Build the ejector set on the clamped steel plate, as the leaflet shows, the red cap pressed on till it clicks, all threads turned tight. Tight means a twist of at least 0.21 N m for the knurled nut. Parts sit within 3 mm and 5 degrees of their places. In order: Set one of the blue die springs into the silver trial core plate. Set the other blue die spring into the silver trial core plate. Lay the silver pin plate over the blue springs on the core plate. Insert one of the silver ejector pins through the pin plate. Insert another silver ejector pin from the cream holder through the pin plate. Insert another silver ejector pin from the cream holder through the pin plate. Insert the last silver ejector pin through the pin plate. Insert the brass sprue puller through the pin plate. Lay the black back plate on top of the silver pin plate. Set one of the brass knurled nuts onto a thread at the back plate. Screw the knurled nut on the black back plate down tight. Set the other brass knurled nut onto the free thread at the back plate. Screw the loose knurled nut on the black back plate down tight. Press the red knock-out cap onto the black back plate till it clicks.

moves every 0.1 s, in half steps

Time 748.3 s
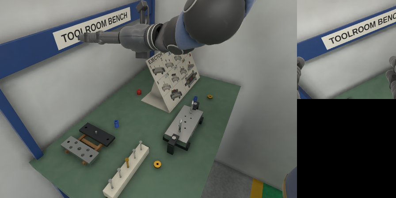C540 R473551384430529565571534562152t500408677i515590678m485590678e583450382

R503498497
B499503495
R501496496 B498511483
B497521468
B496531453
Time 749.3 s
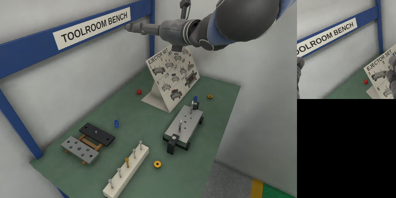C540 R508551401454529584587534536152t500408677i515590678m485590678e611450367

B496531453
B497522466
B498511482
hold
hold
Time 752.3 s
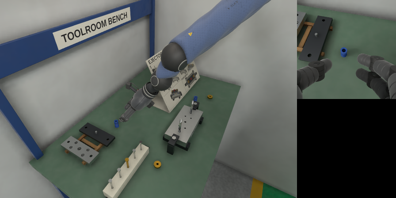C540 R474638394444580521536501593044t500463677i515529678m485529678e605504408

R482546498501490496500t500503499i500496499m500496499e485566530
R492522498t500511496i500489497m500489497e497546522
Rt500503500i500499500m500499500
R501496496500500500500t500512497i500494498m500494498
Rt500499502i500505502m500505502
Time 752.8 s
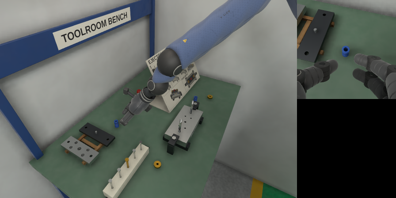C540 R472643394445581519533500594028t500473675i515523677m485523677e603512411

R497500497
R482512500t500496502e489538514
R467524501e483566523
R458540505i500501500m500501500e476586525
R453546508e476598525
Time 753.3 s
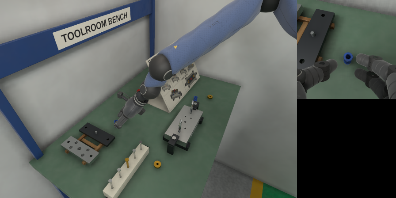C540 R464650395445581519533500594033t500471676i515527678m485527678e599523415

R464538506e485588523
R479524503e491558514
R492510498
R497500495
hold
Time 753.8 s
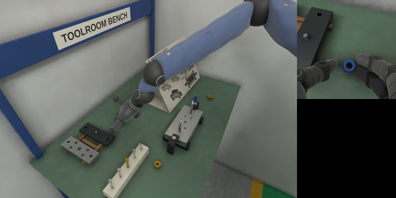C540 R460655396445581519533500594034t500471676i515527678m485527678e596535418

hold
hold
hold
R501496496
R501494494
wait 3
Rt500505500i500495500m500495500
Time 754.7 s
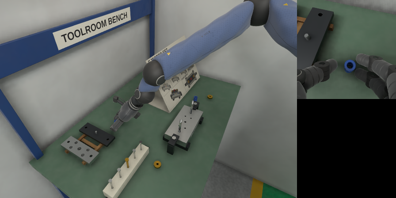C540 R460655396445581519533500594034t500471676i515527678m485527678e596535418

hold
Rt500505500i500495500m500495500
Rt500505500i500495500m500495500
Rt500505500i500495500m500495500
Rt500505500i500495500m500495500
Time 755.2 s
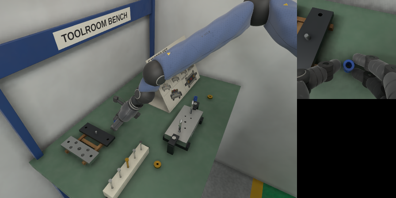C540 R460655396445581519533500594020t500478676i515521678m485521678e596535418

Rt500505500i500494500m500495500
Rt500505500i500494500m500495500
Rt500499500i500494500m500499500
Rt500502499i500498499m500498499
Rt500505498i500497498m500496498
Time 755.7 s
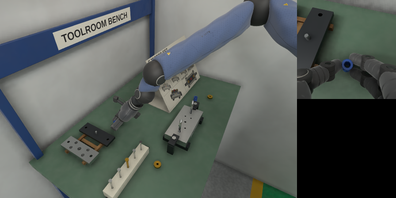C540 R460655396445581519533500594012t500481677i515514679m485517679e596535418

Rt500509497i500497498m500494498
R503488497t500506498m500496499
R505468497
R518448494500496500500i500495498
R543434489498492498500
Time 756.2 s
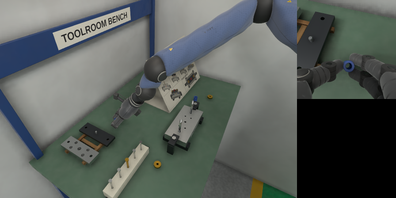C540 R461649395444581519532500595009t500484676i515515678m485515678e600532418

R569432485499486496500
R582436479499482494500t500505498m500497499e583460512
R591442477498480491500t500506497i500495498m500496498e590464512
R593448476498476491500t500507497i500494498e594474512
R595450476498474491500e596478511
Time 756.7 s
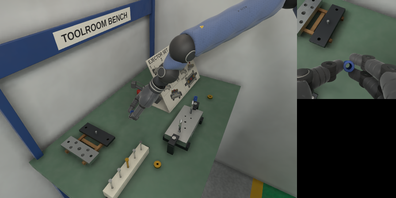C540 R484633390446584509515500599008t500484676i515514678m485514677e624521421

R595452476498476489500t500506498
R595450476498476489500
R596450474498474489500
R596450474500474490500e593488498
R595452476500476490500e590488493
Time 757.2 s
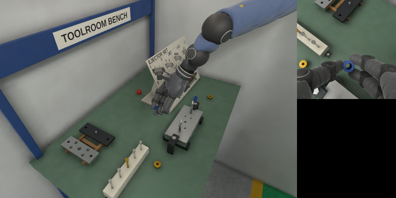C540 R511620384452588497492499600008t500484676i515514678m485514677e650516422

R595458476500480492500e590494493
R596466474500482492500
R581484477500486492500
R552506485499492496500
R527516490499496496500
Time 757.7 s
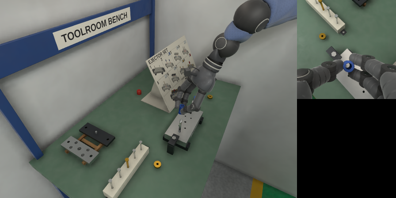C540 R534615378458590491478500598008t500484676i515514678m485514677e670518421

R510508494500498498500
R501500496
hold
hold
R495506495505500495500
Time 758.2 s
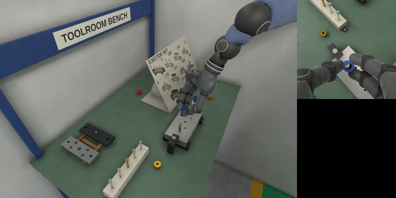C540 R535616378458590490477500597008t500484676i515514678m485514677e671518421

R490518492508500490500
R490520492508500492500e458480497
R495516495505500495500
R503514497
R504516499
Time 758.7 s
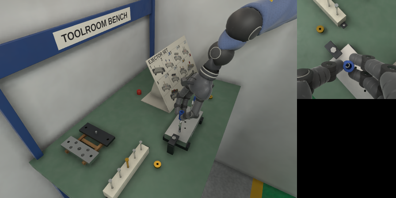C540 R533622377464593495477496597008t500484676i515514678m485514677e661514421

R502522498
R499530496
R499538496
R501544496
R501546496
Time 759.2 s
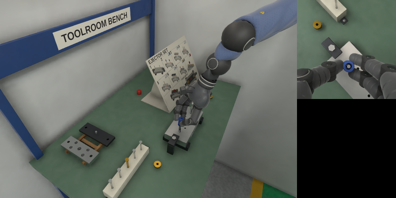C540 R533632377464593495477496597008t500484676i515514678m485514677e658519423

R501546496e498556520
R501538496
R500528498
R501512496
hold
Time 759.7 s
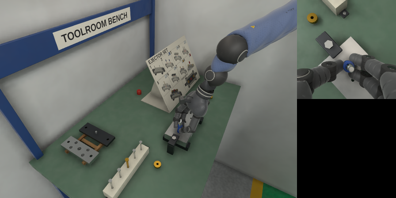C540 R533641377464593495477496597008t500484676i515514678m485515677e656528426

hold
Rt500505498i500495498m500498499
Rt500502500i500498500m500499500
Rt500499500i500501500m500501500
R498494498t500498500i500502500m500502500
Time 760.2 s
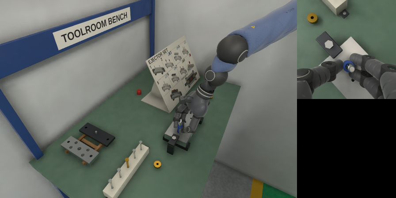C540 R533641377464593495477496597010t500483676i515515678m485516678e657528426

R498478498t500497500i500503500m500503500
R500456498t500496500i500504500m500504500
R502430500t500490500i500511500m500510500
R500420510500506500500t500491500e528466486
R499438543500524502500t500493500
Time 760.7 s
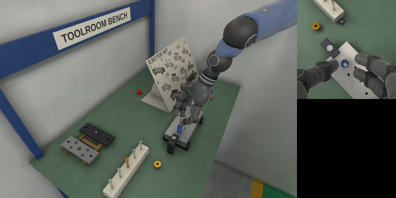C540 R533626380463593497481496598030t500473676i515526678m485525678e661522424

R500466574499540504500
R501492588498552508500
R501508588500556508500
R507514581502558509500e516514503
R515514573505560507500m500501500
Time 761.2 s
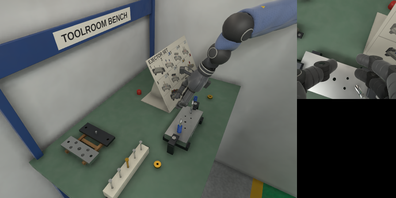C540 R534626405459590515532498595033t500471676i515527678m485527678e668525424

R527512565505560507500e511526506
R536514561505558507500e514542511
R549514558507560508500
R556514551507560506500
R564514545509558506500e497492497
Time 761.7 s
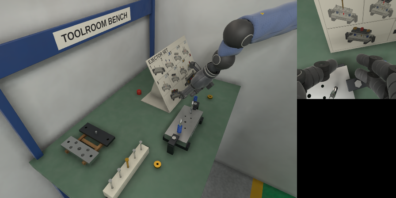C540 R547630422468587539577500563034t500471676i515527678m485528678e671530425

R568518544509558504500e491482496
R568526544509554504500e486494499
R560534542508548502500e485506505
R540538533504532501500e484516507
R520534521504516499500
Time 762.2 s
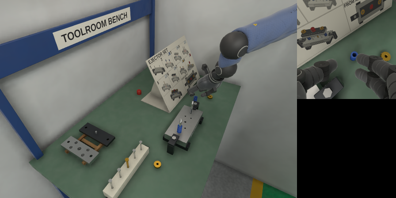C540 R562639434484584553596501528034t500471676i515527678m485528678e668529425

R509520506
R503504497502502498500
hold
R501496496
R500500500
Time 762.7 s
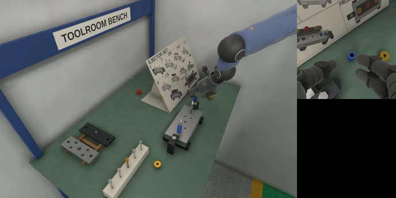C540 R562641435485583554597500526034t500471676i515527678m485528678e666530426

R502516509
R506534520
R506548530
R503554531e515536507
R499542524
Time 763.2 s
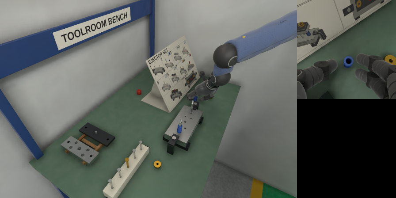C540 R563653442486583554597499526034t500471676i515527678m485528678e668536428

R497526516
R497510505
hold
R501496496
hold
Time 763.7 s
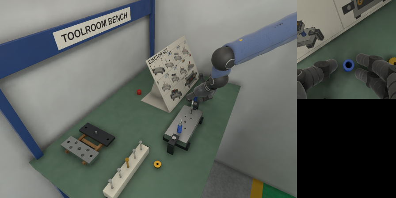C540 R563655444486583554597500526034t500471676i515527678m485528678e667538428

Rt500504500i500495500m500497500
Rm500496500
Rt500505500i500495500
Rt500504500i500495500m500496500
Rt500504500i500495500m500496500
